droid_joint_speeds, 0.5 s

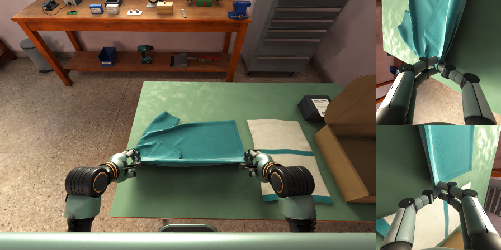R joints -28 6 140 7 -76 7, 386 -232 77, 58 7 -81, 81 -5 58, 0, tips 0 -5 142, 12 6 144, -12 6 145. L joints -28 3 140 13 -75 7, 385 197 77, 58 -20 -79, -82 -13 -56, 0, tips 0 7 142, 12 -8 145, -12 -7 145. Torso joints 704. Base. Head 0 54. Camera 123 0 675, 58 0 -81, 0 -100 0

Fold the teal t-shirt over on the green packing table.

[-0.34, -0.01, -0.02, -0.02, 0.36, -0.02, 1.00, 0.000, 0.000, 0.000, 0.000, 0.000, 0.000, 0.000, 0.000, 0.000, -0.31, 0.01, -0.02, 0.01, 0.30, -0.06, 1.00, 0.000, 0.000, 0.000, 0.000, 0.000, 0.000, 0.000, 0.000, 0.000, 0.000, 0.000, 0.000, 0.000, 0.00, 0.00]
